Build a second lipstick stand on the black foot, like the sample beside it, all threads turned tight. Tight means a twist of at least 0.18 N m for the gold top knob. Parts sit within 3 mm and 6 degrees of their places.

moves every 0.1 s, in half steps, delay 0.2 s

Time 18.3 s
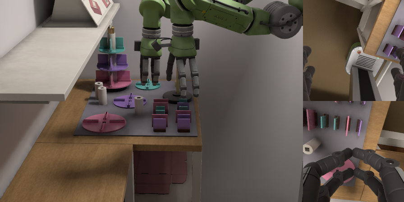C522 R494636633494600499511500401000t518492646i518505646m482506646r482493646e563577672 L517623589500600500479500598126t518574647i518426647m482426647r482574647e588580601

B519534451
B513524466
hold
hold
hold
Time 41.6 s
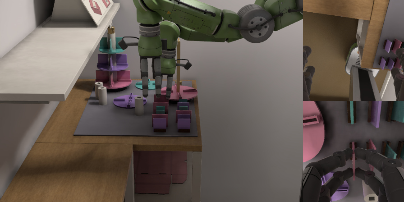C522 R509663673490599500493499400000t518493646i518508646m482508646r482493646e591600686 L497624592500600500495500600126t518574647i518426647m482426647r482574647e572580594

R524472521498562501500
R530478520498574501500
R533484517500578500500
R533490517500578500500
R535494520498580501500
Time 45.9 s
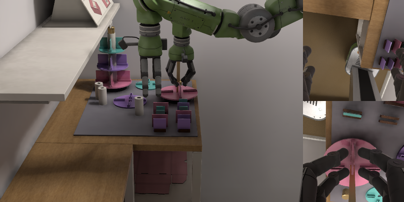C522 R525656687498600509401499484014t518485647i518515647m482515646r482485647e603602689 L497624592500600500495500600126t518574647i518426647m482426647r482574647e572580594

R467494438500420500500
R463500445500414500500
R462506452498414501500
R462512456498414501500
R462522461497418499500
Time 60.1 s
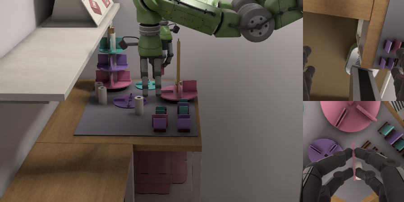C522 R504640693498600494572498431000t518493646i518508647m482508646r482494646e582589692 L497624592500600500495500600126t518574647i518426647m482426647r482574647e572579594

R524538605499430503500
R548544581498432501500
R571546547498436501500
R581544519500444500500
R572538497500458500500
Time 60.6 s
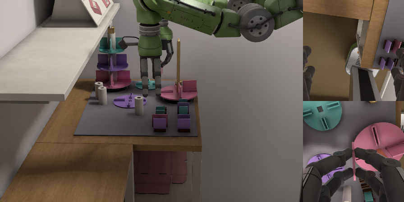C522 R511650718501600491599497485000t518493646i518508647m482508646r482494646e584589700 L497624592500600500495500600126t518574647i518426647m482426647r482574647e572579594

R550528488500474500500
R526516489502488499500
R509506496502496499500
hold
R502500499
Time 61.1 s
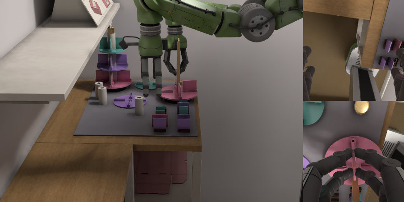C522 R523656717503600492600497507000t518493646i518508647m482508646r482494646e594592697 L497624592500600500495500600126t518574647i518426647m482426647r482574647e572579594

hold
hold
hold
hold
R502500499
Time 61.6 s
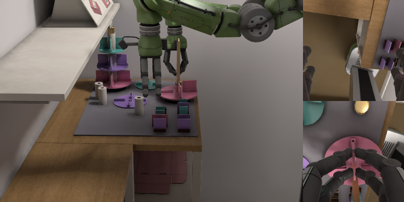C522 R523656717503600492600497507000t518493646i518508647m482508646r482494646e594592697 L497624592500600500495500600126t518574647i518426647m482426647r482574647e572579594

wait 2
R502498499
R504502498498500501500
R504510496496500502500
R504516496496502502500
R502516499
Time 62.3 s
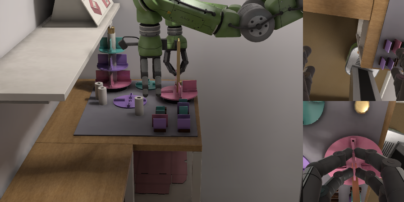C522 R523657716503600491600497507000t518493646i518508647m482508646r482494646e594592697 L497624592500600500495500600126t518574647i518426647m482426647r482574647e572579594

R500512500r500517491
R502506499
hold
hold
hold
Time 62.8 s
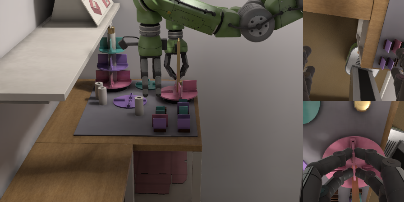C522 R523660716503599490600498506000t518493646i518508647m482508646r482494646e594593697 L497624592500600500495500600126t518574647i518426647m482426647r482574647e572579594

hold
R501498502
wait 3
R503504501
R501508502
R501510502
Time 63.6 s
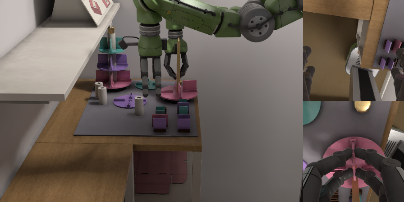C522 R523660716503599490600498506000t518493646i518508647m482508646r482494646e594593697 L497624592500600500495500600126t518574647i518426647m482426647r482574647e572579594

R503508501t500511495i500484493m500486493r500513494
Rt500504498i500494498m500495498r500505498e496488500
R503500501t500499500i500501500m500501500r500499500
Rt500499500i500501500m500501500r500499500
Rt500498500i500502500m500502500r500498500
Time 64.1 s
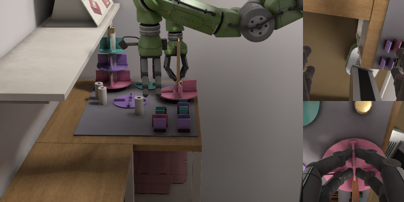C522 R523662716503599490600498506000t518493647i518508647m482509646r482493646e594593697 L497624592500600500495500600126t518574647i518426647m482426647r482574647e572579594

Rt500498500i500502500m500502500r500498500
Rt500494500i500506500m500506500r500494500
Ri500505499r500494500
Rm500503500
hold
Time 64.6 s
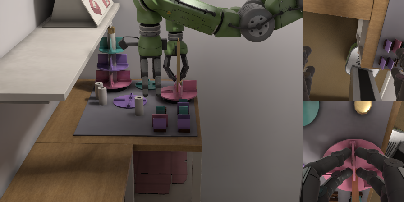C522 R523662716503599490600498506009t518488647i518513647m482513646r482489647e594593697 L497624592500600500495500600126t518574647i518426647m482426647r482574647e572579594

hold
hold
hold
hold
hold
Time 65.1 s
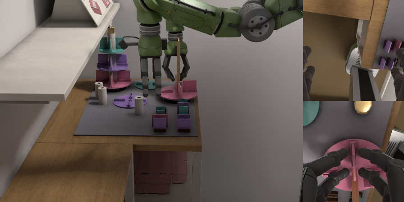C522 R523662716503599490600498506014t518485647i518515646m482515646r482485647e594593697 L497624592500600500495500600126t518574647i518426647m482426647r482574647e572579594

hold
hold
hold
hold
hold
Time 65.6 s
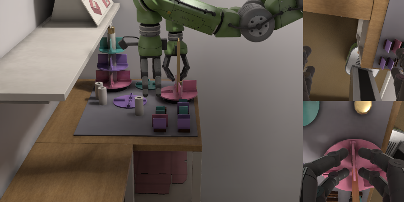C522 R523662716503599490600498506014t518485647i518515646m482515646r482485647e594593697 L497624592500600500495500600126t518574647i518426647m482426647r482574647e572579594

hold
hold
hold
hold
R502484499
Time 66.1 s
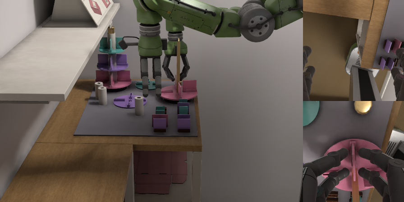C522 R523662716503599490600498506014t518485647i518515646m482515646r482485647e594593697 L497624592500600500495500600126t518574647i518426647m482426647r482574647e572579594

R500468500500498500500
R485462505500490500500
R468466507497478499500
R445474494496462500500
R431482474496448500500e427466510 Le498502501
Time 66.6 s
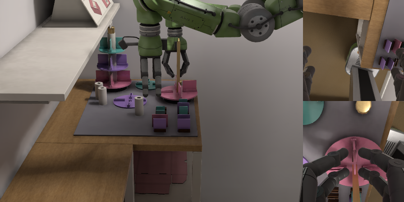C522 R521656717503599490599498511014t518485647i518515646m482515646r482485647e590590699 L497624592500600500495500600126t518574647i518426647m482426647r482574647e572579594

R432490440497436499500
R442494411498432501500
R459498387499436503500
R471498376499442503500
R487502372499448503500
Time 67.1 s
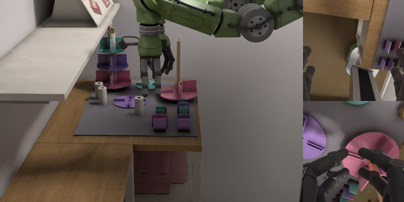C522 R506653706509599490584498554014t518485647i518515646m482515646r482485647e576584698 L497624592500600500495500600126t518574647i518426647m482426647r482574647e572580594

R494504373499452503500
R499508373499456503500
R501508372500456504500
R506512374499458503500
R507514376499458503500
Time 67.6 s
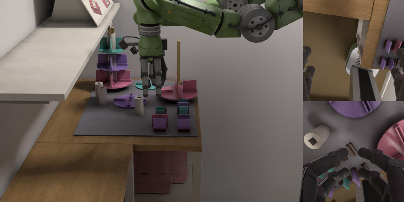C522 R501654673512599495550498587014t518485647i518515646m482515646r482485647e570582685 L497624592500600500495500600126t518574647i518426647m482426647r482574647e572580594

R507518385497460504500
R507524398497462504500
R505528426496472502500
R502526454498482501500
R502516481498492501500
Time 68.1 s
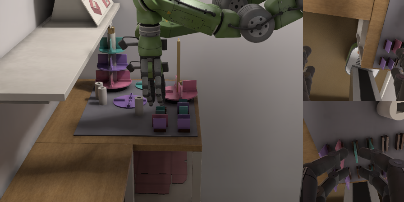C522 R502660640510599500512499599014t518485647i518515646m482515646r482485647e565580669 L497624592500600500495500600126t518574647i518426647m482426647r482574647e572580594

R502506495
hold
R504498503
hold
R504504507498498501500
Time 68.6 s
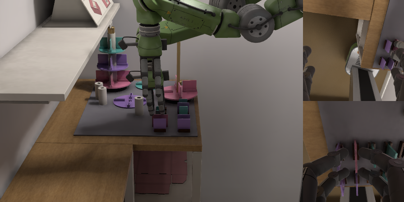C522 R502663635510599500506499600014t518485647i518515646m482515646r482485647e563580667 L497624592500600500495500600126t518574647i518426647m482426647r482574647e572580594

R504512509
R506516508499498503500
R504516504
R504516503
R503512501
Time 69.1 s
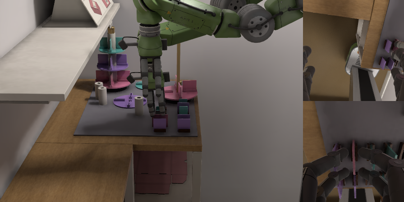C522 R503665636510600499505500600014t518485647i518515646m482515646r482485647e565582668 L497624592500600500495500600126t518574647i518426647m482426647r482574647e572580594

R500506500
hold
hold
R504498503t500504500i500498500m500498500r500503500
Rt500506500i500496500m500496500r500505500
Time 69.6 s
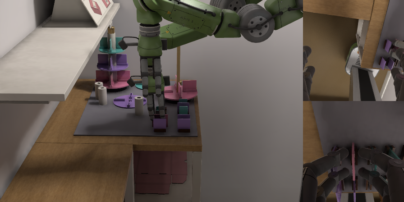C522 R503668637509600499505500600014t518485647i518515646m482515646r482485647e564582668 L497624592500600500495500600126t518574647i518426647m482426647r482574647e572580594

Ri500496500r500505500
Rt500506500i500495500m500496500r500505500
Rt500506500i500495500m500496500r500505500
Ri500495500m500496500r500505500
Rt500500499i500501500m500495500r500505500
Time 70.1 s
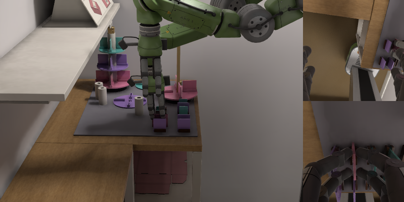C522 R503668637509600499505500600003t518492647i518511647m482511646r482490647e564582668 L497624592500600500495500600126t518574647i518426647m482426647r482574647e572580594

Rt500506497i500492497m500493497r500506497
Rt500512494i500485493m500487493r500513493
Rt500516492i500479489m500481490r500519489
Ri500480490
Rt500514493
Rr500517491
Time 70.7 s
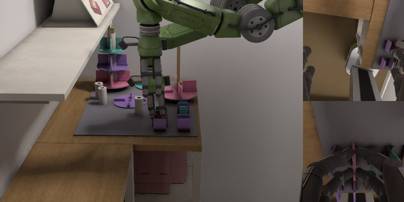C522 R503668637509600499505500600000t518495646i518509646m482509646r482494646e564582668 L497624592500600500495500600126t518574647i518426647m482426647r482574647e572580594

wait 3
R503488501
R503476501
R504468503
R503462505
R503446514500498500500
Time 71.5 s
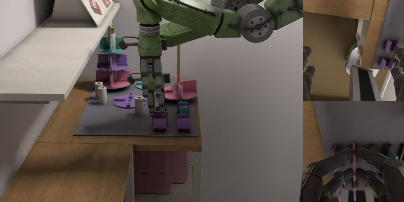C522 R503665637509600499505501600000t518495646i518509646m482509646r482494646e565582668 L497624592500600500495500600126t518574647i518426647m482426647r482574647e572580594

R503432528502498499500
R501434551502496499500
R500448576501494497500
R498472599501494497500
R499492617504494498500
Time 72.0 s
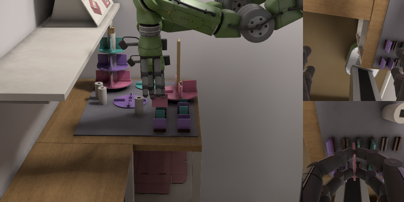C522 R503650647509600500502500600000t518495646i518509646m482509646r482494646e569579674 L497624592500600500495500600126t518574647i518426647m482426647r482574647e572580594

R502510624504492498500
R507516626502492499500
R514518625503492501500
R524518622503492501500
R530516613503494501500
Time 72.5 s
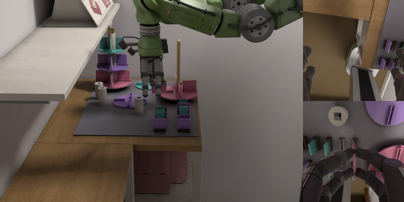C522 R503652678510600501496499600000t518495646i518509646m482509646r482494646e574581686 L497624592500600500495500600126t518574647i518426647m482426647r482574647e572580594

R533514597504494503500
R530514572
R524514548503496501500
R514510524
hold
